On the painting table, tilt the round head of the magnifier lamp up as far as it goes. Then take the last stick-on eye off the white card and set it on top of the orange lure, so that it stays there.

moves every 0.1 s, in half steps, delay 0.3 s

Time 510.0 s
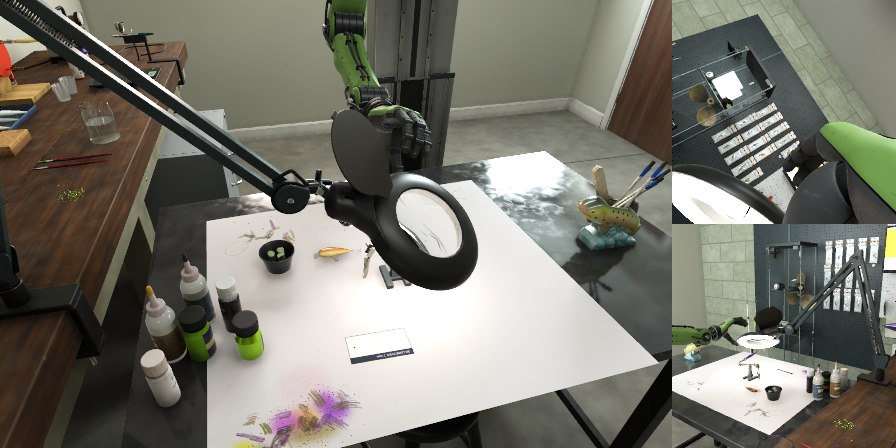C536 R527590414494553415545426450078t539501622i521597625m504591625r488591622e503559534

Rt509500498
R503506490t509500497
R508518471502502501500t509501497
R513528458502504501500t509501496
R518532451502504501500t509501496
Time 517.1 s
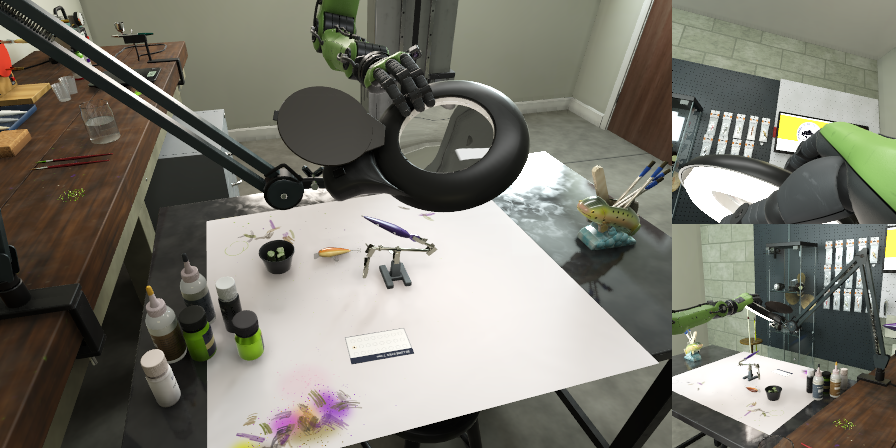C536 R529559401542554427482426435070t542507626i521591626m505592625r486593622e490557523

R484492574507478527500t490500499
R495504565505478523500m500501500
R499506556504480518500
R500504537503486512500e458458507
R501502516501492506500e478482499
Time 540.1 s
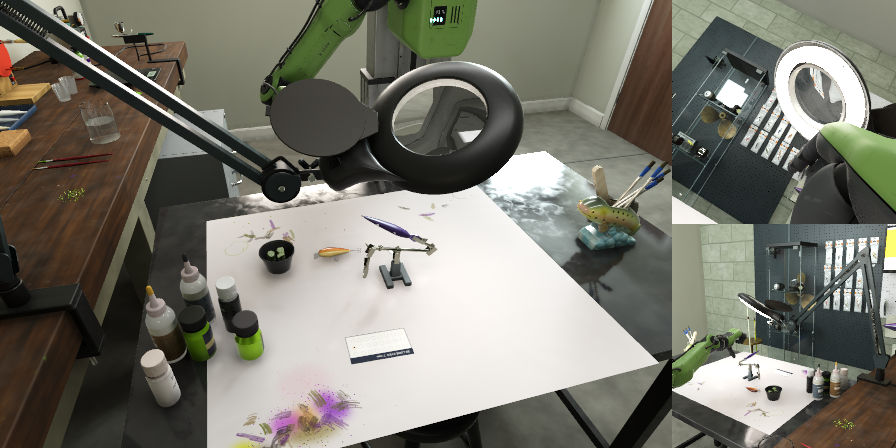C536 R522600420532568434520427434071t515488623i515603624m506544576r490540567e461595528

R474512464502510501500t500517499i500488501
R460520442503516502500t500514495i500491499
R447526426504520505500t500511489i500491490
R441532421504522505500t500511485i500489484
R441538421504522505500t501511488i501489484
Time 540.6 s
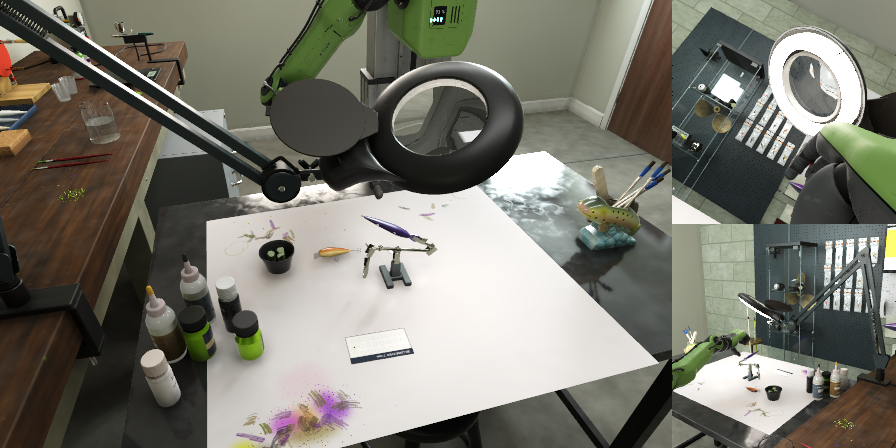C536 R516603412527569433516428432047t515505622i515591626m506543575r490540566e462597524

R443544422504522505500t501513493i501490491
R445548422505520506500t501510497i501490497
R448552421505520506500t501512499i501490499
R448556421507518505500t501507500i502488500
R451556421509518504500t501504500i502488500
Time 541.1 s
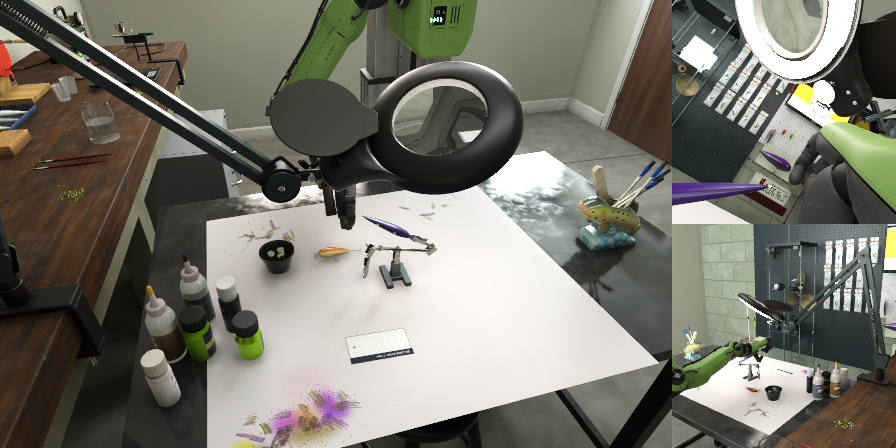C536 R500614392510573432506432427021t516523607i516573608m506543575r490540566e470602511

R452556419511518505500t501502500i501495500
R455558419514518505500t500505500i500496500
R458558418519520504500t500502499i500498499
R471548427524520500500t500501498i501492497m500500498r500500498
R487534442530518497500t500501500i500499500m500501500r499500500
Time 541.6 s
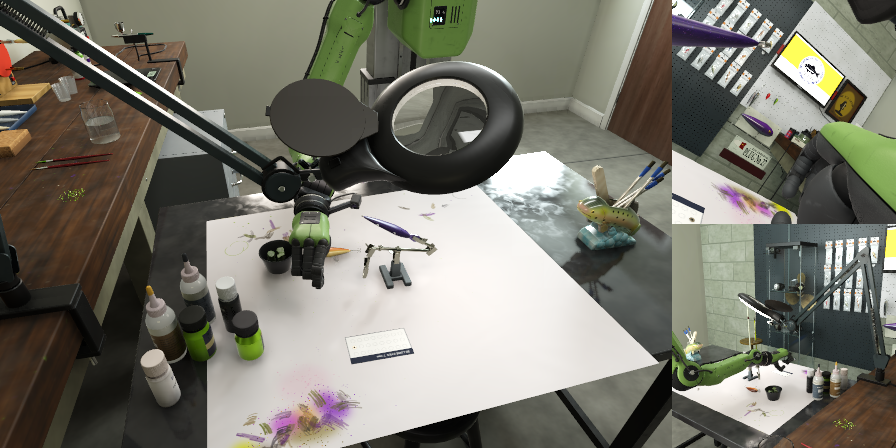C536 R486630371496579439496439421006t518531607i518560608m506543575r490540566e482604493

R505520459532516496500t500502499i500497499m500500499r499500500
R517510476533514494500t500500501i500503502m500500501r500500501
R529506491535512493500t500501499i500499499
R537504500534510490500t500502501i500502501
R547506507534508490500
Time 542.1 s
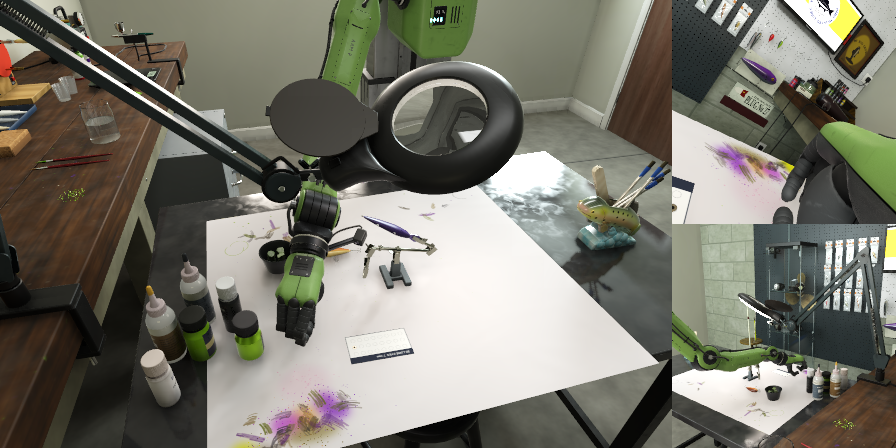C536 R485640358491593464481463409001t518534606i519556607m506544574r489540566e494596471

R553510511534504490500
R549510510530502492500
R539508511523502492500
R523504506513502495500
hold
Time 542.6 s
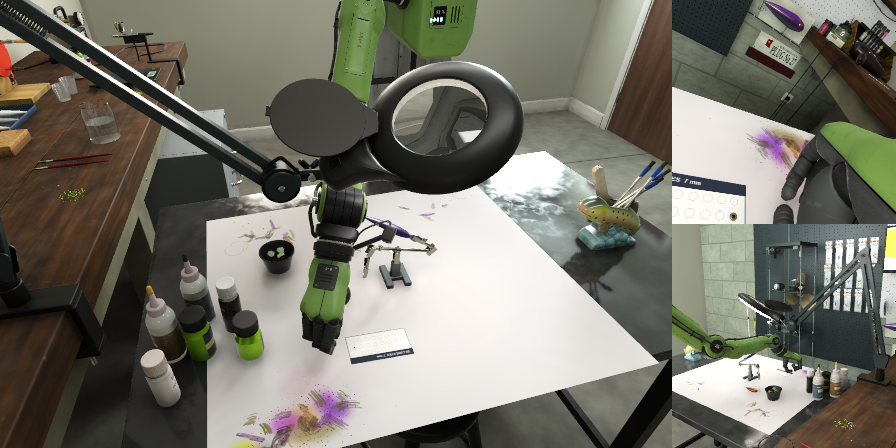C536 R497643361498600494474494404000t518536607i519558608m506543574r490540566e503589461

R502500501
hold
hold
R508510499500496500500
R521522498500492500500
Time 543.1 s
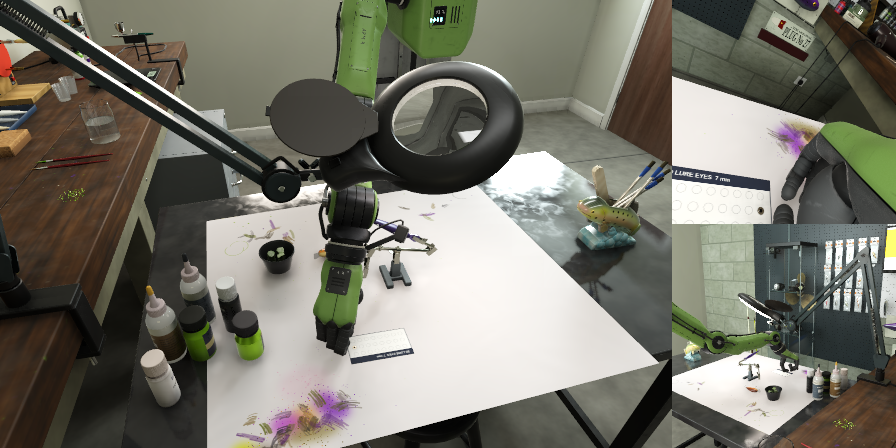C536 R500643362500600500473500404000t518536607i519558608m506543574r490540566e505587459

R522524501
R512520501500496500500
R504514501
hold
hold
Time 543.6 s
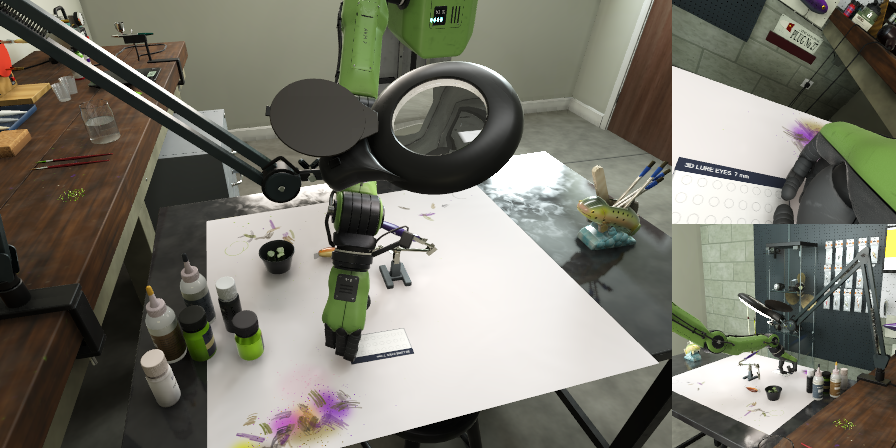C536 R504648362500600501477501403000t518536607i519558608m506543574r490540566e507587458

hold
Ri499500500
hold
R500504500i499501500
hold
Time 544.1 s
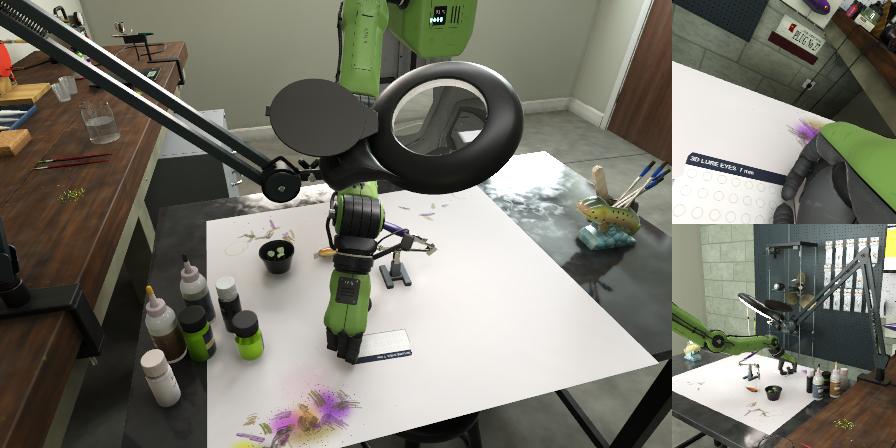C536 R504648362500600500477500403000t518536607i519558608m506543574r490540566e508586458

Rt500499500
hold
Ri499501501
Rt500504500i500496501
hold
Rt500504500i501496501
Rt500498500i500498500
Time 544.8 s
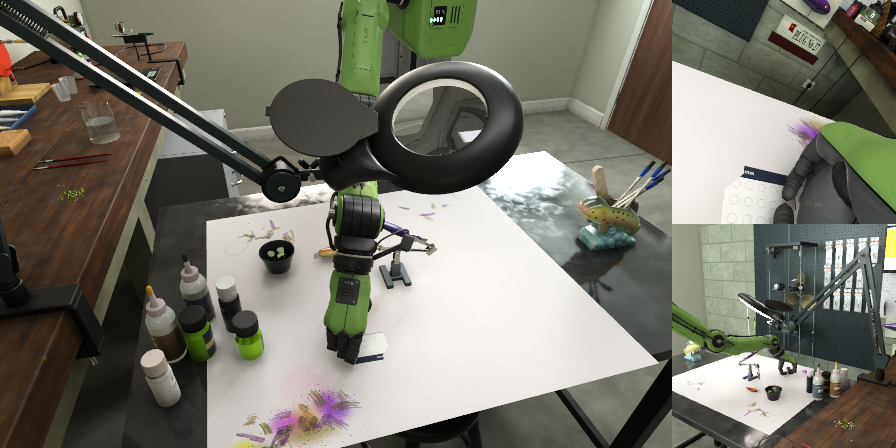C536 R504648362500600500477500403000t518536606i518557607m506543574r490540566e508586458

Rt500501498i500498499m500500499r500500499
Rt500504497i500496498m500500497r500500497
hold
Rm500500497r500500497
Rm500500497r500500497
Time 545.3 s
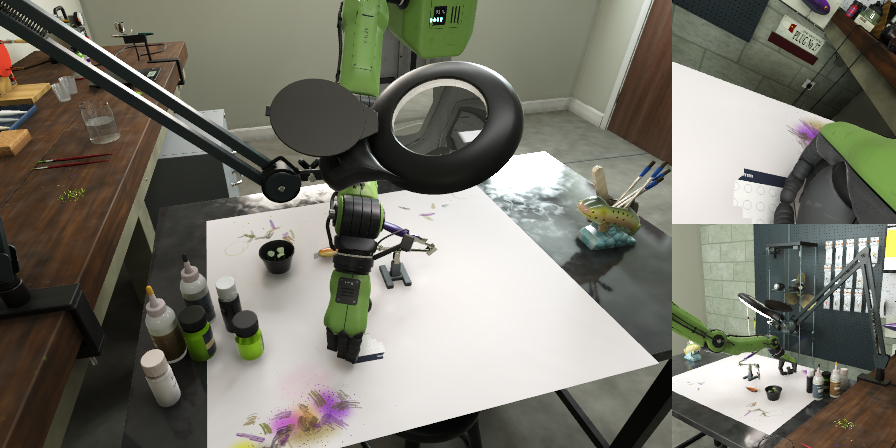C536 R504648362500600500477500403000t517537606i519554607m506543573r490540565e508586458

Rm500500497
Rm500500497r500500497
hold
R499496502m500500497r500501498
R499488502
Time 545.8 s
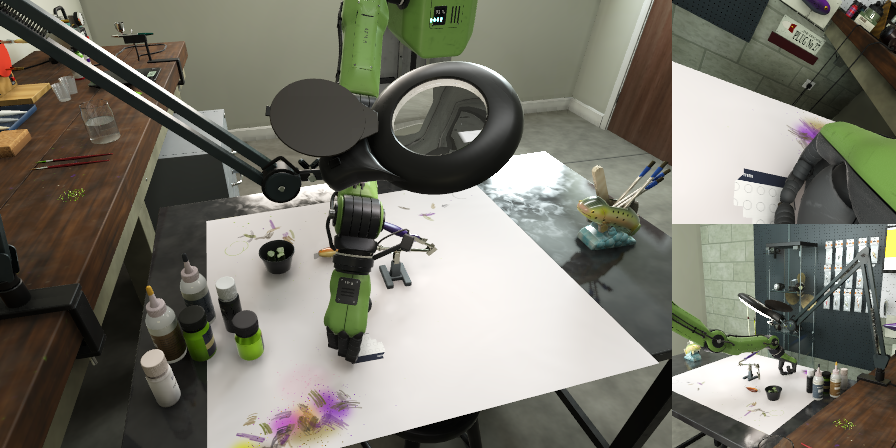C536 R504648362500600500477500403000t517537606i519554607m507544568r490540560e508586458

R500484500500502500500
R500482500t501504498m500501499r500501499
R500488500
hold
hold
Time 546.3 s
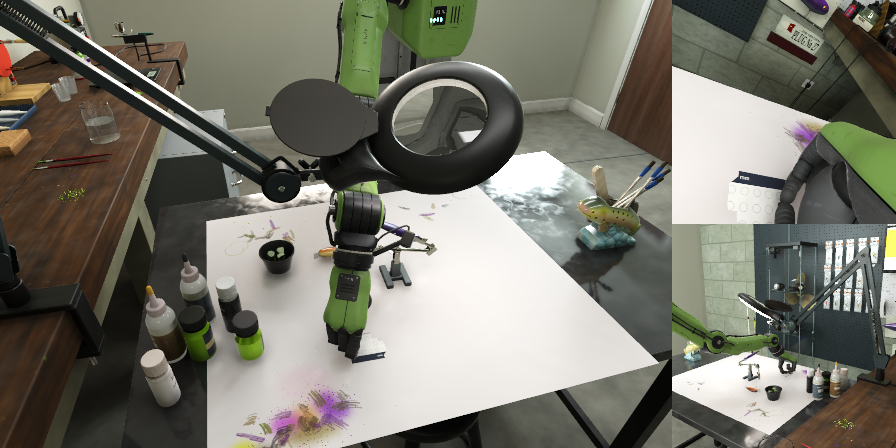C536 R504646362500600500476500403000t517538606i519554608m507544565r490541558e507587459

hold
hold
hold
R501498498
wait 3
R489490519503506500500
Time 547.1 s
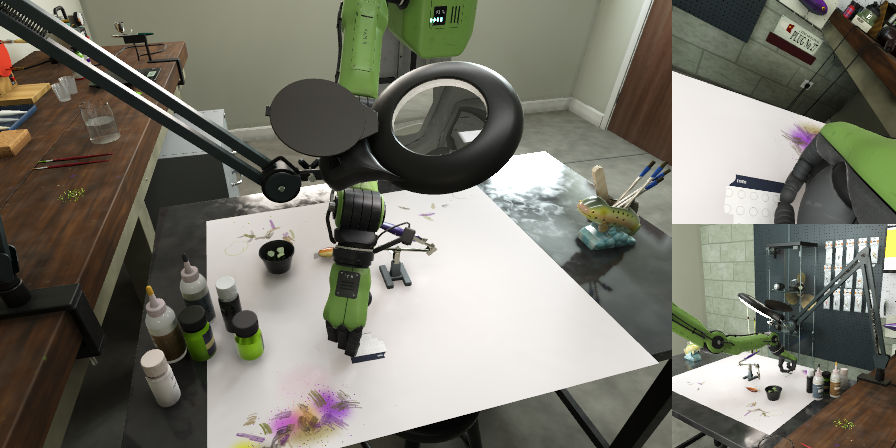C536 R504645362500600500476500403000t517538606i519554608m507545565r490542558e507587459

R477478543504512501500
R466472562504518501500
R462470574506522499500
R466474582504522501500
R470480587503520502500
R473486589502518501500i501496497
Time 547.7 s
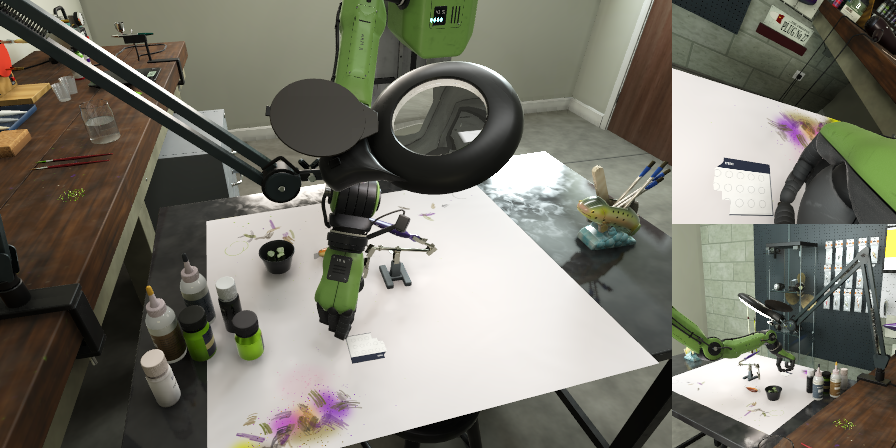C536 R498640372500600503466503406000t517538606i519554608m507545565r490542558e500596469

R477492591499518502500
R478496593497518500500
R481500592497518500500
R481504592499518502500
R480508589500516500500
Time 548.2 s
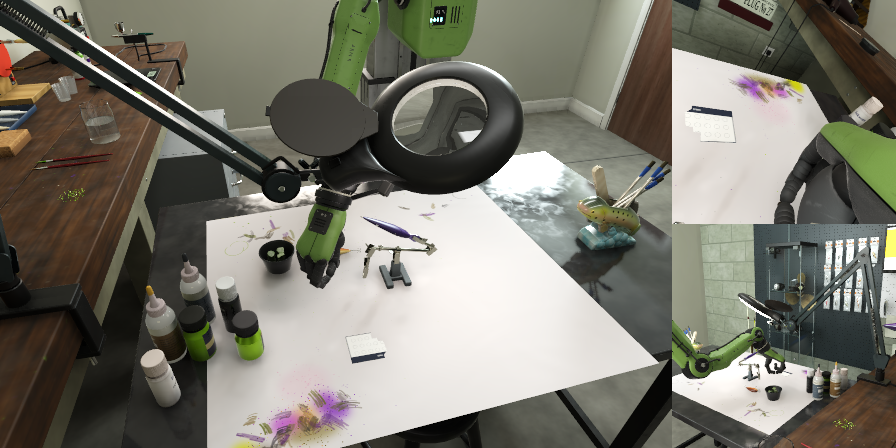C536 R491636396500600503450502413000t518538606i519554608m507545565r490542558e488604489

R484510574498514499500
R486510554498512499500
R492506529
hold
hold
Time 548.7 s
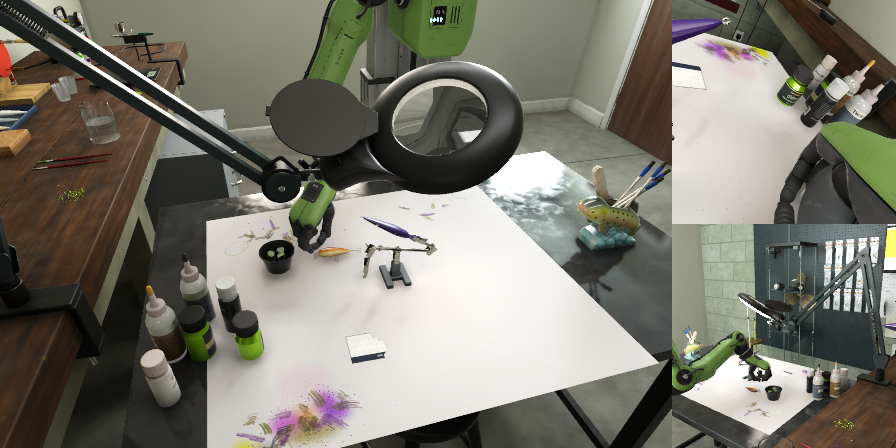C536 R486637418500600500438500422000t518538606i519554608m507545565r490542558e477605508

hold
R509506501502494501500
R517512504500488500500
R523514506500486500500
R524514507500484500500
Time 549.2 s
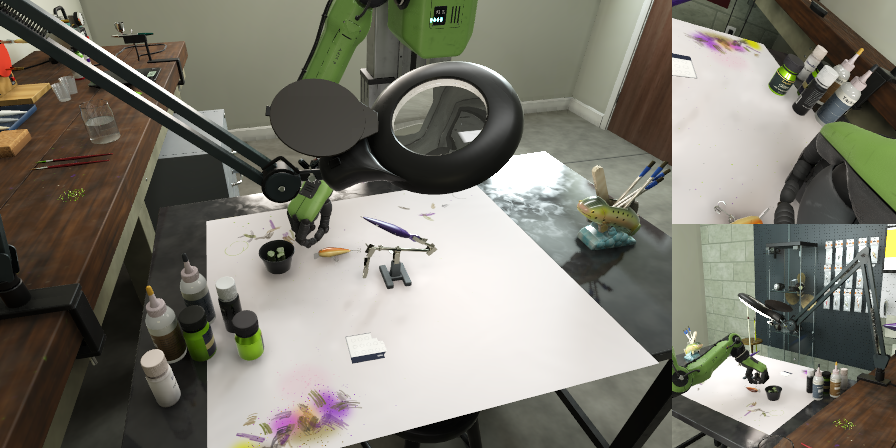C536 R485638420500600500437500422000t518538606i519554608m507545565r490542558e477605509

R521518505500484500500
R517520504500488500500
R510518503500492500500
R506514502500494500500
R502510501
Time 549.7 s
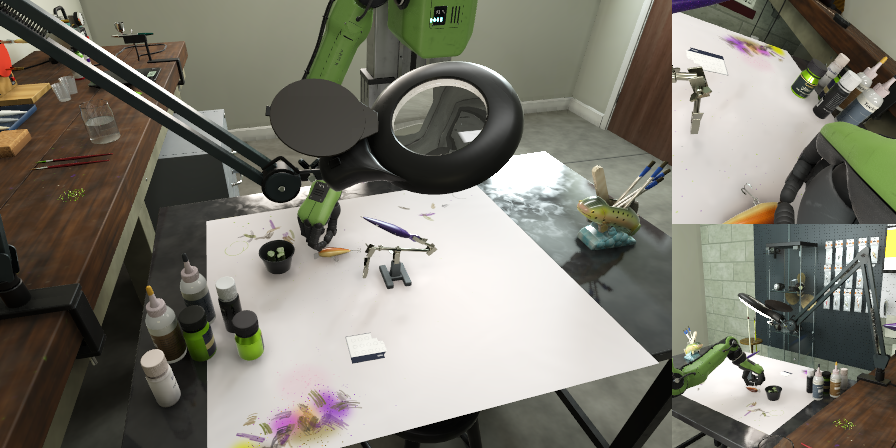C536 R490642422500600500448500414000t518538606i519554608m507545565r490542558e479607512

hold
R500500500
hold
Rt500503499i501497498
Rt500501500i500499500
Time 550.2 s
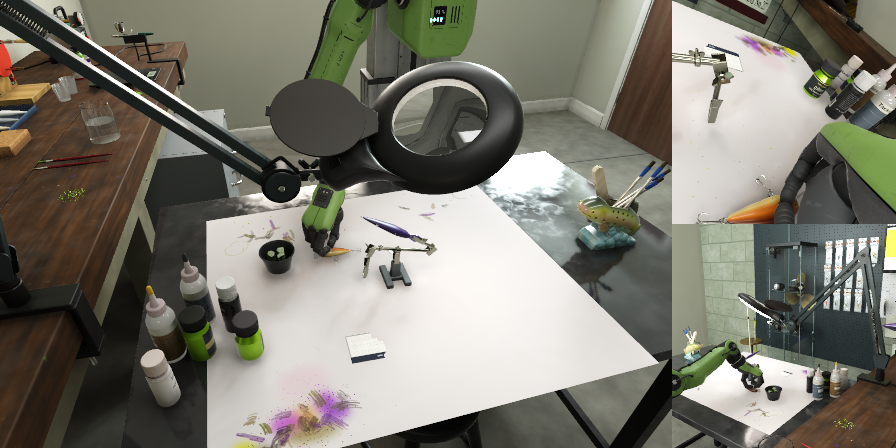C536 R491644422500600500451500413000t518538606i519554607m507545565r490542558e480608513

Rt500499500i500501500
Rt500498500i499502500
Rt500496500i499504500
Rt500496500i499506500m500500502r500499502
Rm500498504r500499505
